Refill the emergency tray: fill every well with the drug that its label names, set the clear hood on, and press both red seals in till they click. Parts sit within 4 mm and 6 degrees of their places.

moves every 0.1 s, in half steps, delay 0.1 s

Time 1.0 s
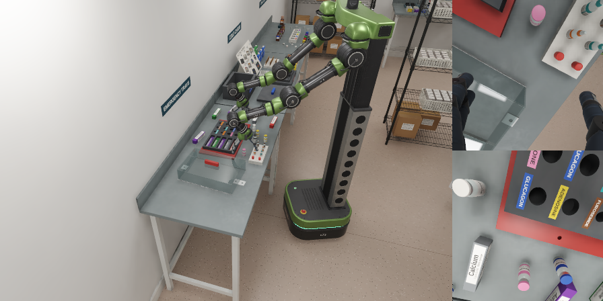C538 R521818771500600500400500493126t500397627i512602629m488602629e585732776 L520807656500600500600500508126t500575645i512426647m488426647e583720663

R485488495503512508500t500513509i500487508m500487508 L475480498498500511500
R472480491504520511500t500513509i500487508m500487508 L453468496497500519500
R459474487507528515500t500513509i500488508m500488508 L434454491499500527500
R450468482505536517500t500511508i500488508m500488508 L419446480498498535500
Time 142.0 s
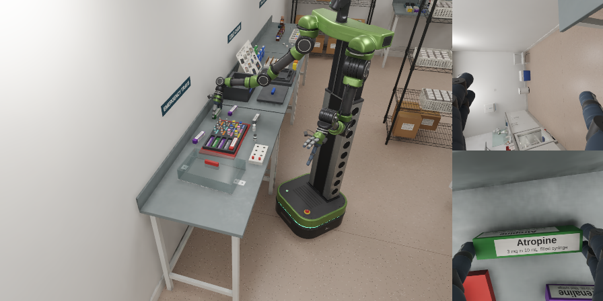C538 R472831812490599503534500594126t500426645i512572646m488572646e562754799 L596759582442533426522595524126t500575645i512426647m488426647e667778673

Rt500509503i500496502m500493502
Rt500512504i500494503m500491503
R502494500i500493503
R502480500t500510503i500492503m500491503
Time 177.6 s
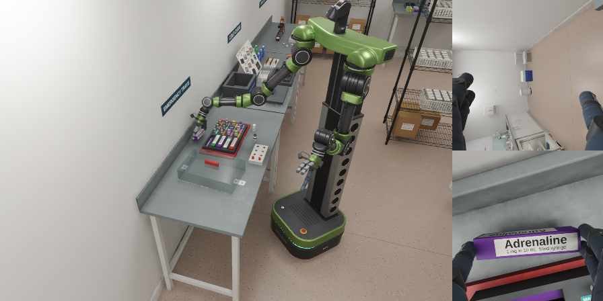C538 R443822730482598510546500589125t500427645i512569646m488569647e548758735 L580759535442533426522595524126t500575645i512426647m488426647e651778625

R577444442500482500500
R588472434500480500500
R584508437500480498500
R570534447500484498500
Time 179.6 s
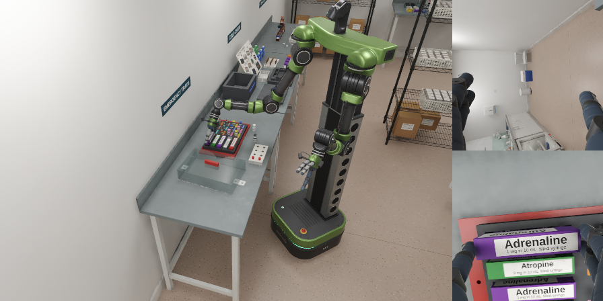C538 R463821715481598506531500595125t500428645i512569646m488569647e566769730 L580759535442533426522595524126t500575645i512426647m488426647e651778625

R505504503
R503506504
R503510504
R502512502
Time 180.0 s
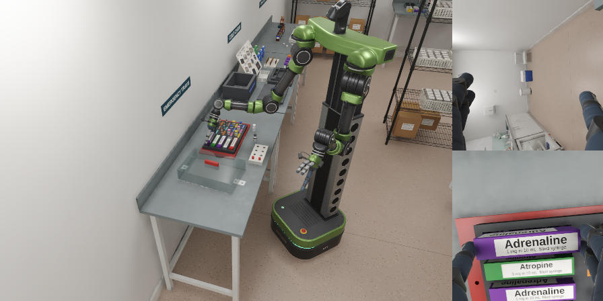C538 R463823715481598506531500595125t500428645i512569646m488569647e565769730 L580759535442533426522595524126t500575645i512426647m488426647e651778625

R502512500
R502512500
R502510500
R502506500
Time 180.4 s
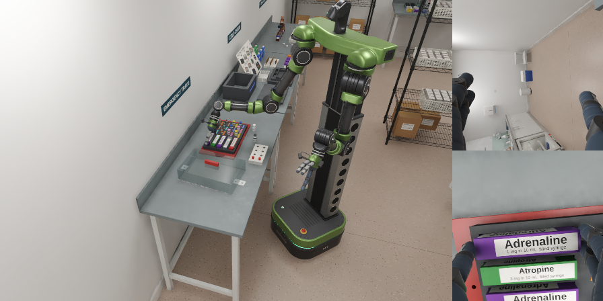C538 R463825715482598506531500595125t500428645i512569646m488569647e565769730 L580759535442533426522595524126t500575645i512426647m488426647e651778625

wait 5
Rt500504501i500495501m500496501
R502496502t500499500i500500501m500500501
Rt500499500i500502500m500502500
R502492502t500498500i500503500m500503500
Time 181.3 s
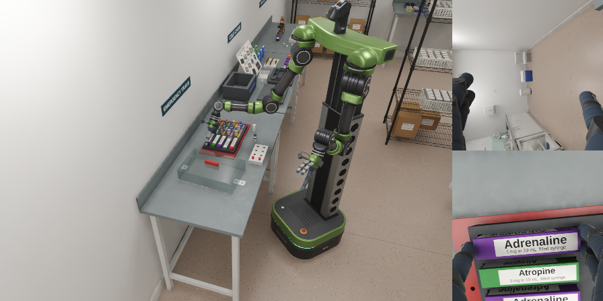C538 R463826715481598506531500595126t500426645i512570646m488571647e565769730 L580759535442533426522595524126t500575645i512426647m488426647e651778625

R502486500t500497500i500504500m500503500
R502476500t500495498i500507498m500506498
R502458500t500497498
R502440500
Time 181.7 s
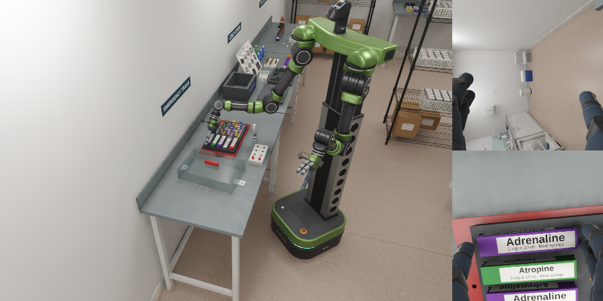C538 R463823715481598506531500595126t500422644i512576646m488575646e565769730 L580759535442533426522595524126t500575645i512426647m488426647e651778625

R502428502
R502426502
R502436502
R502450500
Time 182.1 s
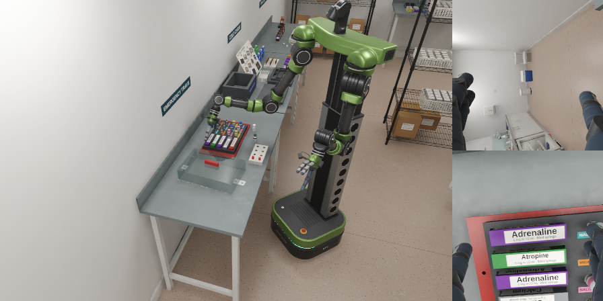C538 R463812715481598506531500595126t500421643i512578645m488578645e565769730 L580759535442533426522595524126t500575645i512426647m488426647e651778625

R502470500
hold
hold
hold
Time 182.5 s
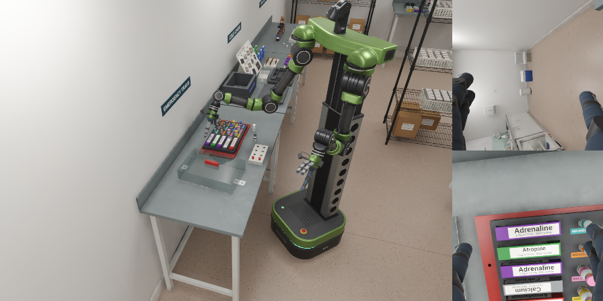C538 R463807715481598506531500595126t500421643i512578645m488578645e564768730 L580759535442533426522594524126t500575645i512426647m488426647e651778625

hold
B502504495
B507512485
B513521474
B518528464
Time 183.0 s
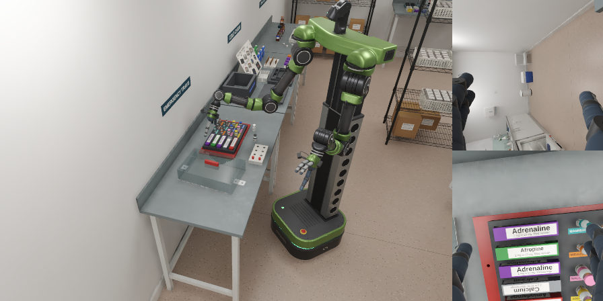C538 R464807718482598506534501594126t500421643i512578645m488578645e565768728 L576759535439532427523595523126t500575645i512426647m488426647e648778620

B522535455
B526542446
B530548439
B534552433
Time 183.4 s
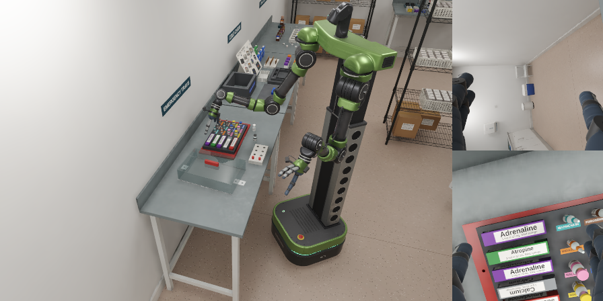C538 R467807724483598509547500588126t500421643i512578645m488578645e569768721 L552759527430533437526595520126t500575645i512426647m488426647e634778601

B537554428
B538556425
B539558424
B539558424
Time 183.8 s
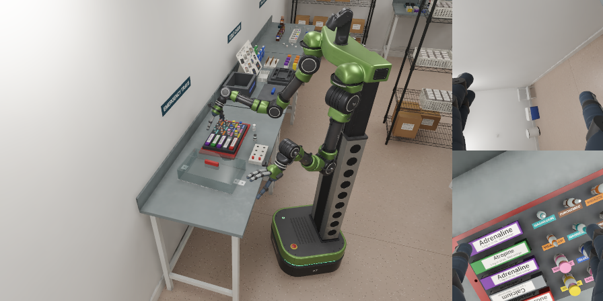C538 R474807735485598512565500576126t500421643i512578645m488578645e573768709 L515760523418533453530594514126t500575645i512426647m488426647e611778578

B538557425
B536554428
B533551433
B530546440
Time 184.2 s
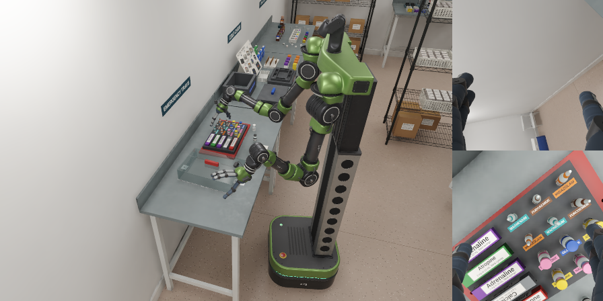C538 R483807743488598516580500560126t500421643i512578645m488578645e575768697 L477760528410533472532594507126t500575645i512426647m488426647e583778561

B526541447
B522535455
B517528464
B512520475
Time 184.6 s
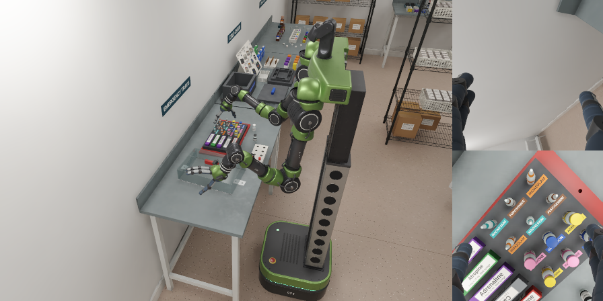C538 R490807748491598517588500548126t500421643i512578645m488578645e574768689 L452760536407533486533594502126t500575645i512426647m488426647e564778553

B507511486
hold
hold
hold
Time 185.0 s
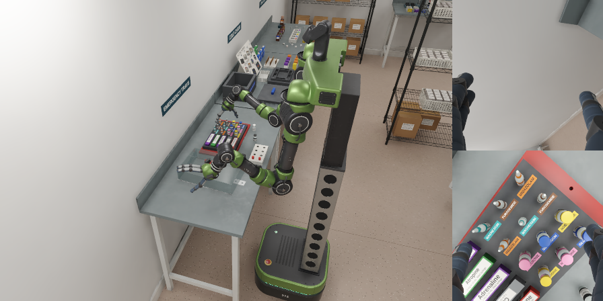C538 R492807749491598517590500545126t500421643i512578645m488578645e574768688 L446760539406533489533594501126t500575645i512426647m488426647e560778552

hold
hold
hold
hold
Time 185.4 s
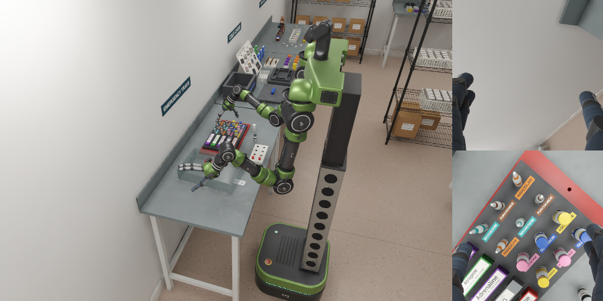C538 R492807749491598517590500545126t500421643i512578645m488578645e574768688 L446759539406533489533595501126t500575645i512426647m488426647e560778552

hold
hold
R501486492500498500500i500497502m500496502
R499474480500496500500t500508503i500488502m500488502
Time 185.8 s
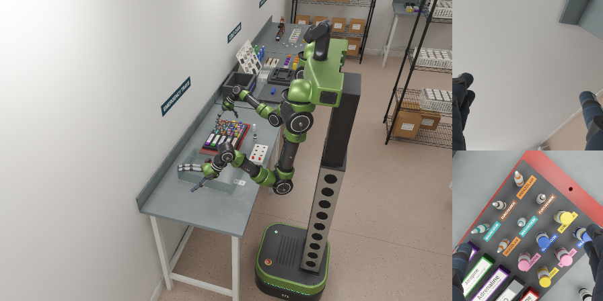C538 R492807749491598517589500545126t500421643i512578645m488578645e574768688 L446759539406533489533595501126t500575645i512426647m488426647e560778552

R491464451498492498500t500509503i500487502m500487502
R486464421496486499500t500509502i500488500m500488500
R480466394495482497500t500513501i500489500m500489500
R477472378495478497500t500512500i500488500m500489500
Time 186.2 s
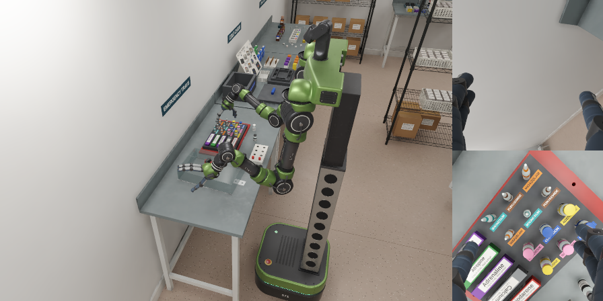C538 R490801741491598516587500550116t500430646i512564647m488563647e573769684 L446759539406533489533594501126t500575645i512426647m488426647e560778552

R475478368495478497500t500511500i500488500m500488500
R475484366493476497500t500510500i500488500m500489500
R476488364493476497500t500511500i500488500m500489500
R474490364493476495500t500511500i500488500m500488500
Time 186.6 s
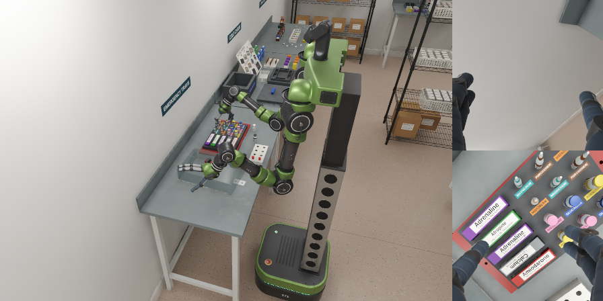C538 R486798718491599512579500561088t500445646i512550647m488550647e573771677 L446759539406533489533595501126t500575645i512426647m488426647e560778552

R475492366495476495500t500511500i500488500m500488500
R475494366495476495500t500511500i500488500m500488500
R475496366493476495500t500511500i500488500m500488500
R474498364493476495500t500511500i500488500m500488500
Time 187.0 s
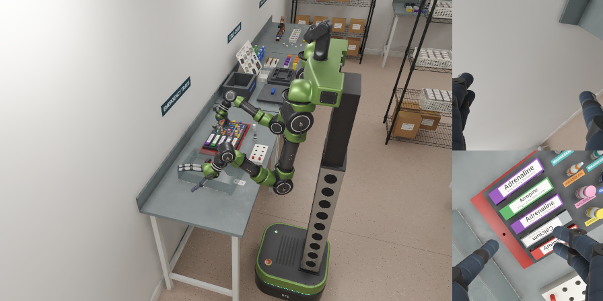C538 R481797695493599508570499571061t500458646i512536647m488536647e572772671 L446760539406533489533594501126t500575645i512426647m488426647e560778552

R475500366493476495500t500512500i500494500m500493500
R477502366495476495500t500512500i500495500m500494500
R477502366495476497500t500502499m500498499
R475504366495476495500t500504498i500493499m500494499
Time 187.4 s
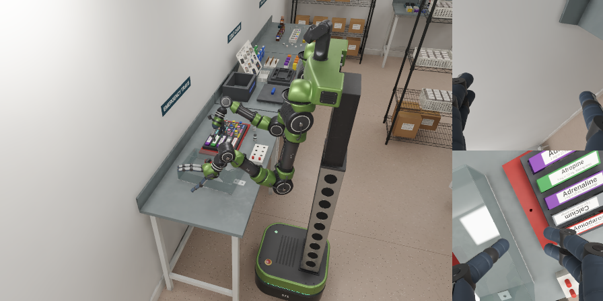C538 R477797672495600504559499581038t500472646i512527647m488527647e569771665 L446760539406533489533594501126t500575645i512426647m488426647e560778552

R475508366495478495500t500503500i500499500m500498500
R475510368495478495500t500507499i500498499m500497499
R476516374495478497500t500509499i500497499m500496499
R478518386497480496500t500500501i500500501m500501500
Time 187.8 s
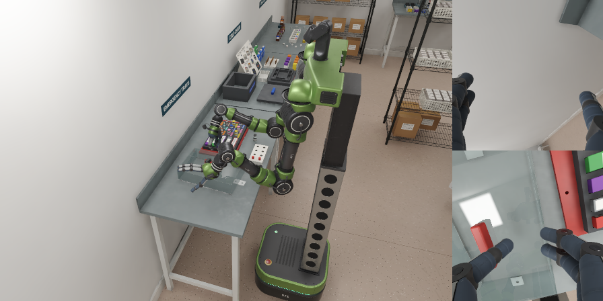C538 R472799650498600502548499588031t500476645i512524646m488523646e563769659 L446760539406533489533594501126t500575645i512426647m488426647e560778552

R485522413497484496500t500498501i500501501
R492522441498490498500t500496501m500502501
R497516470
R500508488498498500500
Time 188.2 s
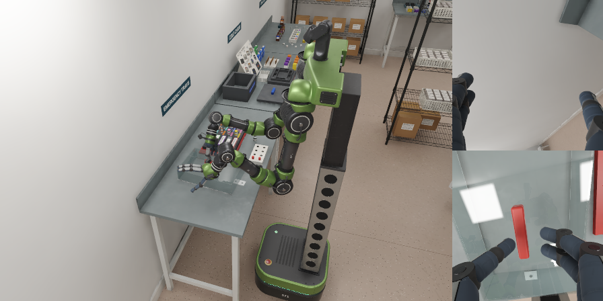C538 R469803635500600501540499592032t500475646i512524647m488524646e560768655 L446760539406533489533594501126t500575645i512426647m488426647e560778552

hold
hold
hold
hold
R502516502
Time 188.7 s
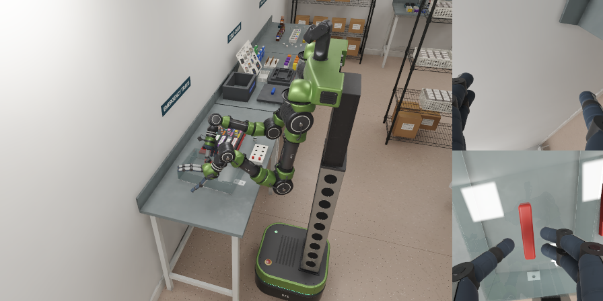C538 R469803634500600500540500592032t500475646i512524647m488524647e560768655 L446760539406533489533594501126t500575645i512426647m488426647e560778552

R502532502
R504546501
R502544502
R504532501
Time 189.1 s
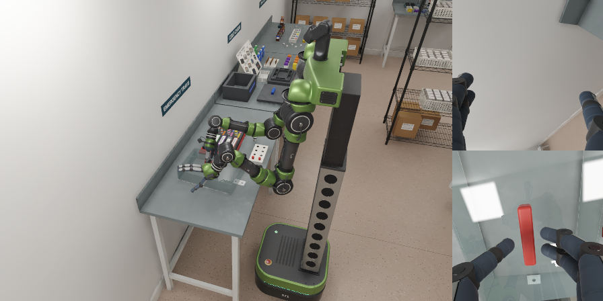C538 R469809634500600500540500592032t500475646i512524647m488524647e561768655 L446760539406533489533594501126t500575645i512426647m488426647e560778552

R502516502
hold
hold
hold
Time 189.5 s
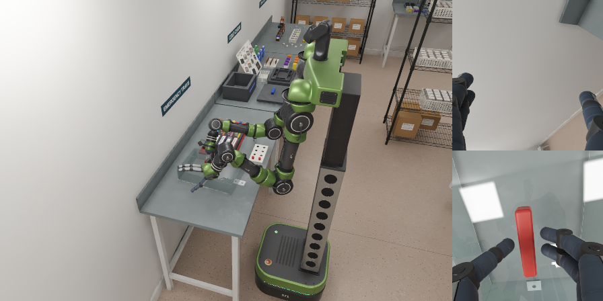C538 R469812634500600500540500592032t500475646i512524647m488524647e562768656 L446760539406533489533594501126t500575645i512426647m488426647e560778552

Rt500505500i500495500m500496500
Rm500495500
Rt500505500i500495500m500495500
Rt500505500i500494500m500495500
Rt500505500i500495500m500495500
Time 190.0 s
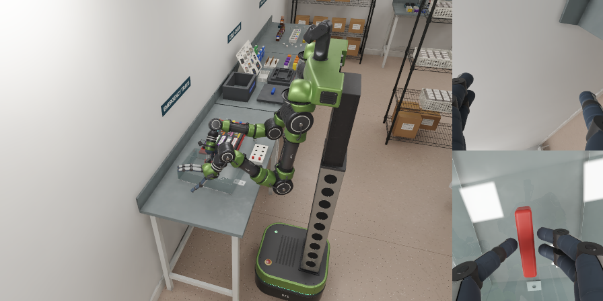C538 R469812634500600500540500592022t500480646i512519647m488519647e562768656 L446760539406533489533594501126t500575645i512426647m488426647e560778552

Rt500505500i500494500m500495500
Rt500501500i500494500m500495500
Ri500499500m500498500
Rt500511496i500492497m500493497
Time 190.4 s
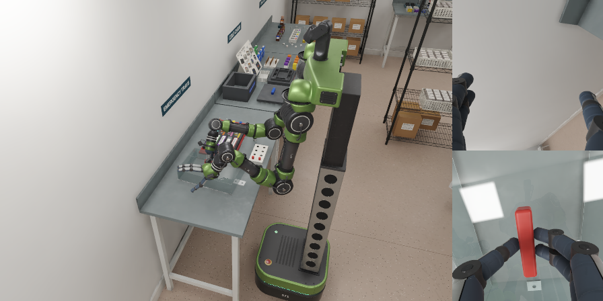C538 R469812634500600500540500592016t500482646i512515647m488515647e562768656 L446760539406533489533594501126t500575645i512426647m488426647e560778552

Rt500521490i500485493m500486494
R502496500t500528485i500480490m500481491
R502480500t500526486
R503460504t500525487i500480490m500481491
R504428513500504500500
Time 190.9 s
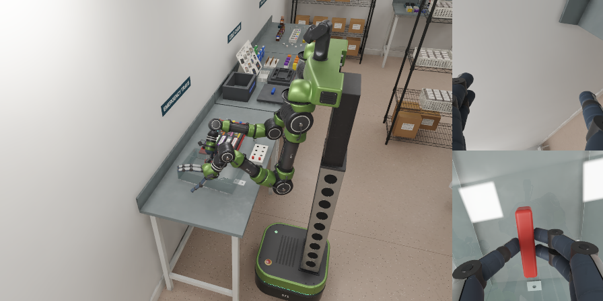C538 R469811634500600500540500592012t500485644i512514647m488514646e561768655 L446760539406533489533594501126t500575645i512426647m488426647e560778552

R509406529500512500500t500524488m500480491
R516396556500524500500
R522402581500536500500
R526420601500544500500
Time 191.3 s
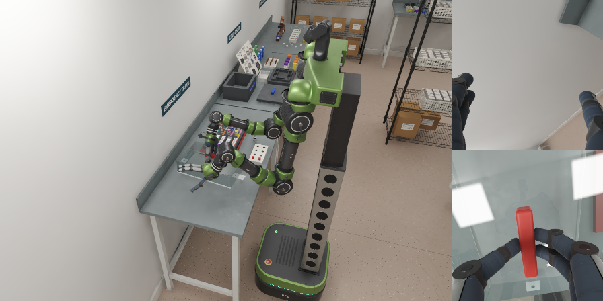C538 R470796640500600500547500588012t500485644i512514646m488514646e561768658 L446760539406533489533594501126t500575645i512426647m488426647e560778552

R527436609500548500500
R527450611500548500500
R527460611500550500500
R528468613500550500500
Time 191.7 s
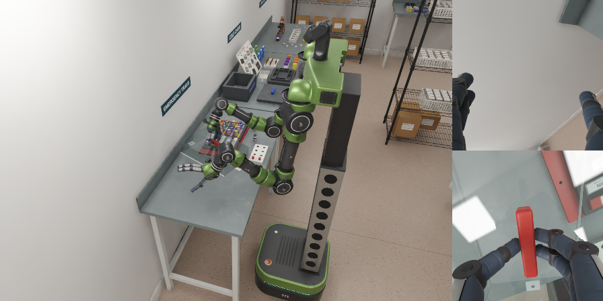C538 R474786658500600500570500572012t500485644i512514646m488514646e564769663 L446760539406533489533594501126t500575645i512426647m488426647e560778552

R527472611502550500500
R528476613502548500500
R527480611502548500500
R527482611500548500500
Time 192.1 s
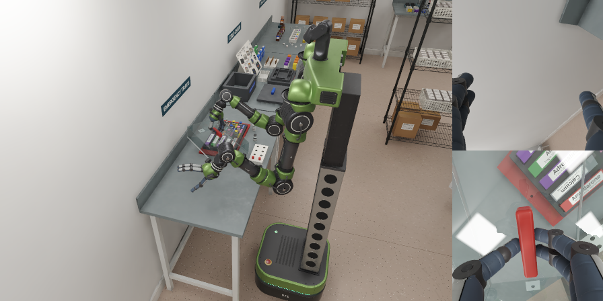C538 R478782677500600500587500549012t500485644i512514646m488514646e566770668 L446760539406533489533594501126t500575645i512426647m488426647e560778552

R527486611500550500500
R527488611500550500500
R527490611502550500500
R525492611502550500500
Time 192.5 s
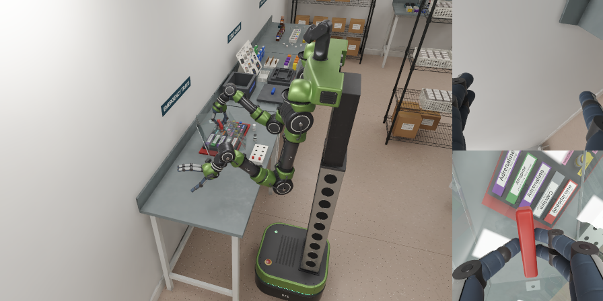C538 R483780697500600499598500521012t500485644i512514646m488514646e568770673 L446760539406533489533594501126t500575645i512426647m488426647e560778552

R527496611502548500500
R527500611500548500500
R527506609500548500500
R526520605502548500500
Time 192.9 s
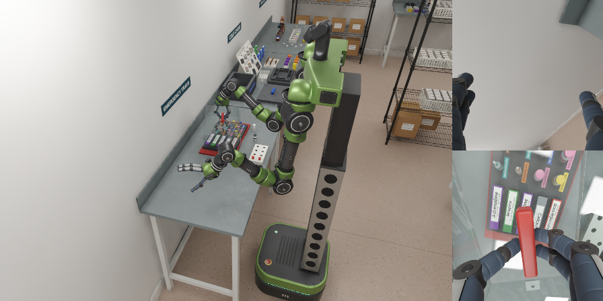C538 R487780716500600499600500492012t500485644i512514646m488514646e569769679 L446760539406533489533594501126t500575645i512426647m488426647e560778552

R523536596502544502500
R518566566502530502500
R510590533
R505590507
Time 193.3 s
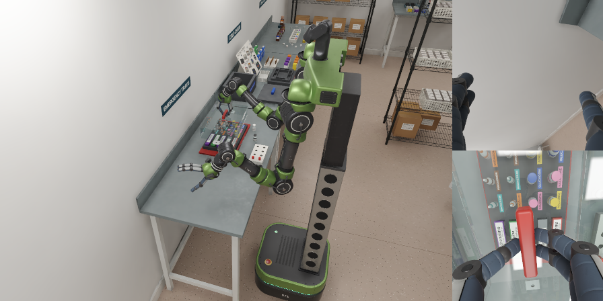C538 R490788731500600500595500470012t500485644i512514646m488514646e572770681 L446759539406533489533594501126t500575645i512426647m488426647e560778552

R502572498
R501542496
hold
R502502498500500500500
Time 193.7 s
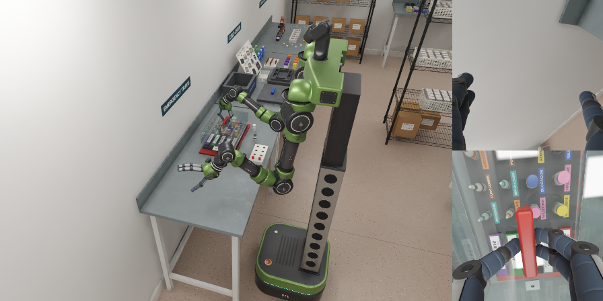C538 R490800731500600500595500469012t500485644i512514646m488514646e575771679 L446759539406533489533594501126t500575645i512426647m488426647e560778552

hold
hold
Rt500523489i500479490m500479490
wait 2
R504494497
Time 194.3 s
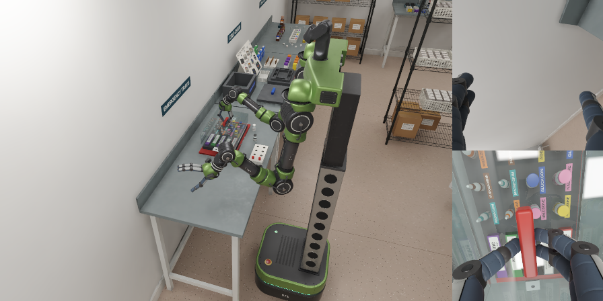C538 R490801731500600500595500469012t500485644i512514646m488514646e575771679 L446760539406533489533594501126t500575645i512426647m488426647e560778552

hold
hold
R502496498
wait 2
R502498500500500498500
R502500500497500492500
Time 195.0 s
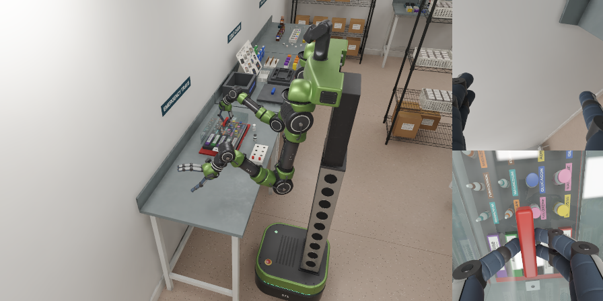C538 R490801731500600500595500469012t500485644i512514646m488514646e575771678 L446760539406533489533594501126t500575645i512426647m488426647e560778552

R502502498
R500504498497500494500
R500508498
R502510500
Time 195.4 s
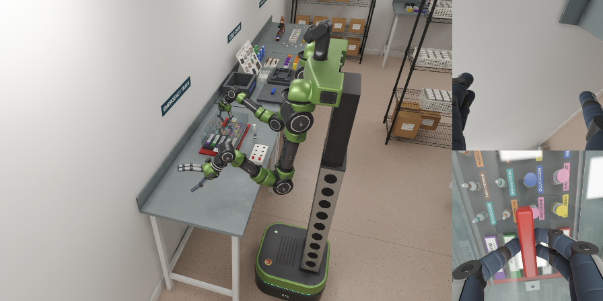C538 R490802731504600498595496469012t500485644i512514646m488514646e573771679 L446760539406533489533594501126t500575645i512426647m488426647e560778552

R502510500
R504510499
R502510498
R502510498
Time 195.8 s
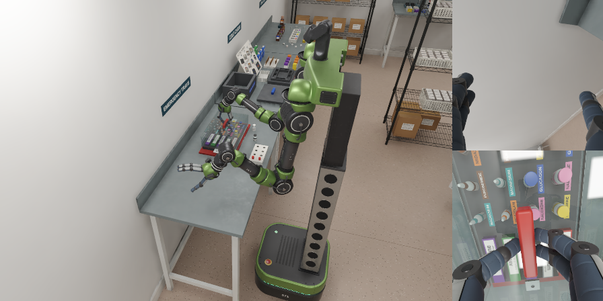C538 R490805731504600498595496469012t500485644i512514646m488514646e573771679 L446759539406533489533595501126t500575645i512426647m488426647e560778552

R502510498
R502508500
R502508500
R502508500
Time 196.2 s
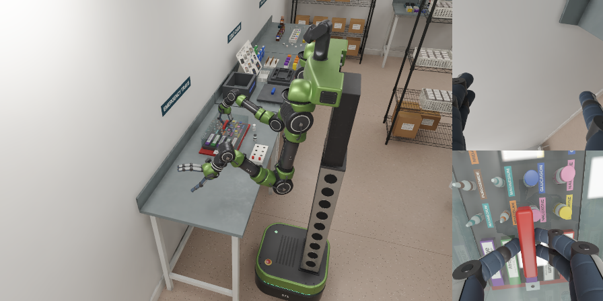C538 R490807731504600498595496469012t500485644i512514646m488514646e574771679 L446760539406533489533594501126t500575645i512426647m488426647e560778552

R502510498
R502510498
R502506498
R504502499
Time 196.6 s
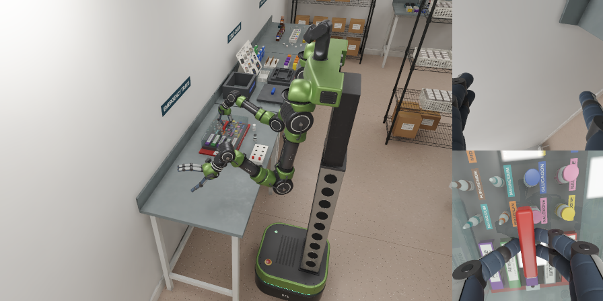C538 R490809731504600498595496469012t500485644i512514646m488514646e574771678 L446759539406533489533594501126t500575645i512426647m488426647e560778552

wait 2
R502500500t500512496i500489496m500489496
R502498500t500500501i500499500m500499500
Rt500499500i500501500m500501500
R502494498t500498500i500503500m500503500
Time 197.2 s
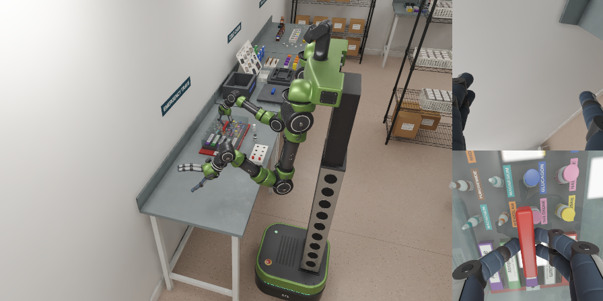C538 R490809731504600498595496469015t500483646i512515647m488516647e574771679 L446759539406533489533595501126t500575645i512426647m488426647e560778552

R502482498t500497499i500504499m500504499
R504466497t500495500i500506500m500505500
R510442486500494500500t500495500i500505500
R522428472500486500500
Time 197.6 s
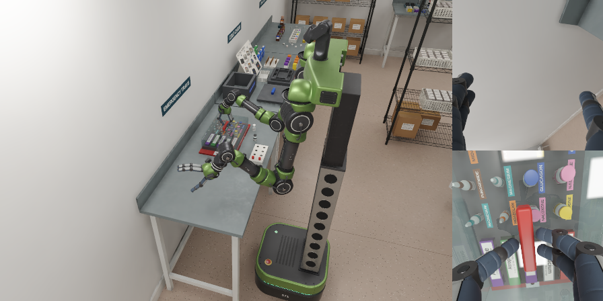C538 R490804730504600498595496469024t500479645i512521647m488520646e574771679 L446760539406533489533594501126t500575645i512426647m488426647e560778552

R535434447500472500500m500502500
R550452426500462500500
R560472410500454502500
R563482406500452502500
